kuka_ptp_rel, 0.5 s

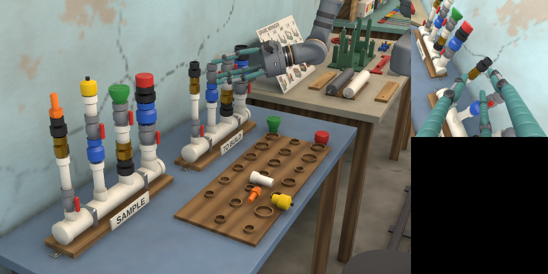R joints 56 -109 70 95 44 -73 107, 616 319 1063, 83 51 -24, 23 9 97, 57. Torso joints 909. Base. Camera -55 1526 1504, 46 -78 -43, -86 -51 0

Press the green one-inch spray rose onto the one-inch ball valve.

PTP_REL {A1 -0.12, A2 3.96, A3 -13.30, A4 15.38, A5 -9.55, A6 21.72, A7 -4.50}
GRIP(69.4)
